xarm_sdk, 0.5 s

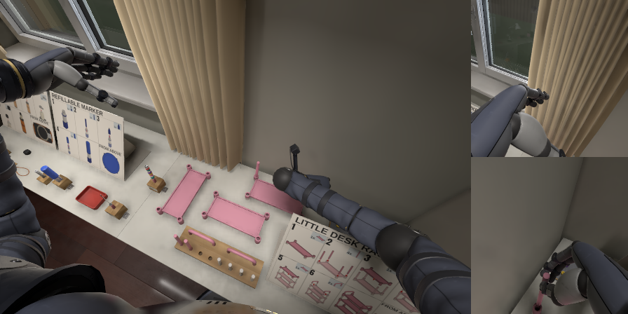R 565 -215 149, 46 -19 -87, -8 -98 17, 4, tips 16 37 124, 24 57 126, 6 55 125, -10 43 56, -22 41 51. L 465 339 581, 39 -66 -64, -90 -42 -11, 96, tips 15 12 123, 21 -106 124, 4 -106 125, -13 -107 122, -28 -104 102. Base. Camera 123 13 847, 59 10 -80, 18 -98 0
right.set_servo_cartesian([564.8, -215.2, 149.2, 168.8, -27.8, 0.5])
right.set_gripper_position(34)
right.move_thumb(15.8, 37.0, 124.1)
right.move_index(23.9, 56.6, 125.7)
right.move_middle(6.3, 55.0, 125.5)
right.move_ring(-10.4, 43.1, 55.7)
right.move_little(-21.8, 41.5, 50.9)
left.set_servo_cartesian([464.6, 338.9, 581.1, -170.2, -49.4, -72.1])
left.set_gripper_position(850)
left.move_thumb(15.0, 12.0, 123.1)
left.move_index(21.1, -105.6, 124.2)
left.move_middle(4.0, -106.2, 125.3)
left.move_ring(-12.6, -106.9, 121.5)
left.move_little(-28.1, -104.4, 102.2)
base.move(0.0, 0.0, 0.0)

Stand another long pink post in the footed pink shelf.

right.set_servo_cartesian([564.3, -216.5, 131.8, 168.6, -27.4, 0.6])
right.set_gripper_position(3)
right.move_thumb(16.2, 48.7, 120.5)
right.move_index(22.1, 48.6, 122.7)
right.move_middle(5.6, 48.2, 121.9)
right.move_ring(-10.6, 42.8, 55.7)
right.move_little(-21.1, 40.6, 51.7)
left.set_servo_cartesian([464.5, 338.8, 581.2, -170.2, -49.4, -72.2])
base.move(0.2, 0.0, 0.0)
